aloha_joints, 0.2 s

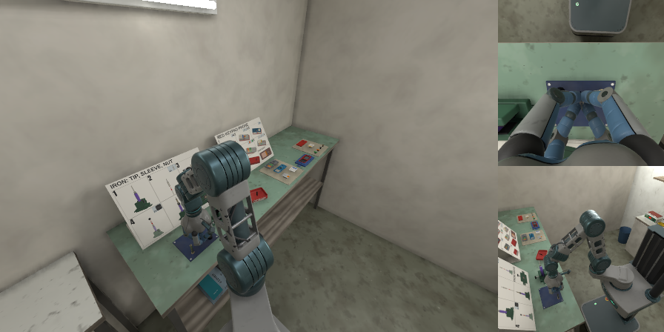R joints 36 -32 8 133 0 40 -52, 474 -122 49, 0 0 -100, 68 73 0, 4, tips 0 -10 158, 11 0 158, 0 12 158, -11 0 158. Torso joints 592. Base. Camera 0 98 733, 56 -61 -56, -74 -68 0
[0.635, -0.556, 0.137, 2.314, 0.003, 0.691, -0.906, 0.02, 0.000, -0.010, 0.158, 0.011, 0.000, 0.158, 0.000, 0.012, 0.158, -0.011, 0.000, 0.158, 0.592, 0.000, 0.000, 0.000]

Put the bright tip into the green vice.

[0.635, -0.552, 0.050, 2.271, 0.004, 0.822, -0.910, 0.00, 0.000, -0.007, 0.156, 0.006, 0.000, 0.155, 0.000, 0.006, 0.155, -0.005, 0.000, 0.155, 0.592, 0.000, 0.000, 0.000]
